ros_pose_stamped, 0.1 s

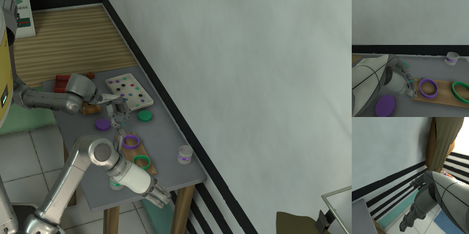R 570 -242 1014, 32 38 -87, 77 -64 0, 104, tips 9 -10 133, 25 112 135, 7 113 135, -11 113 131. L 485 175 871, 36 -34 -87, -69 -72 -1, 2, tips 18 -38 122, 19 -63 124, 7 -48 70, -11 -46 62. Camera 454 -1177 2162, 12 73 -67, 99 -6 12
right_pose: {position: {x: 0.5699, y: -0.2416, z: 1.0141}, orientation: {x: -0.875, y: -0.408, z: -0.235, w: 0.110}}
right_gripper: {position: 0.1037}
right_thumb: {thumb_x: 0.0088, thumb_y: -0.0100, thumb_z: 0.1331}
right_index: {index_x: 0.0249, index_y: 0.1123, index_z: 0.1349}
right_middle: {middle_x: 0.0065, middle_y: 0.1127, middle_z: 0.1353}
right_ring: {ring_x: -0.0114, ring_y: 0.1131, ring_z: 0.1313}
left_pose: {position: {x: 0.4853, y: 0.1746, z: 0.8712}, orientation: {x: 0.896, y: -0.363, z: 0.240, w: 0.093}}
left_gripper: {position: 0.0016}
left_thumb: {thumb_x: 0.0175, thumb_y: -0.0376, thumb_z: 0.1224}
left_index: {index_x: 0.0189, index_y: -0.0630, index_z: 0.1237}
left_middle: {middle_x: 0.0068, middle_y: -0.0480, middle_z: 0.0698}
left_ring: {ring_x: -0.0110, ring_y: -0.0458, ring_z: 0.0622}

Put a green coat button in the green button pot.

right_pose: {position: {x: 0.5699, y: -0.2416, z: 1.0140}, orientation: {x: -0.875, y: -0.409, z: -0.235, w: 0.109}}
left_pose: {position: {x: 0.4832, y: 0.1223, z: 0.8725}, orientation: {x: 0.891, y: -0.373, z: 0.238, w: 0.101}}
left_gripper: {position: 0.0001}
left_thumb: {thumb_x: 0.0185, thumb_y: -0.0437, thumb_z: 0.1204}
left_index: {index_x: 0.0192, index_y: -0.0585, index_z: 0.1215}
left_ring: {ring_x: -0.0110, ring_y: -0.0459, ring_z: 0.0622}
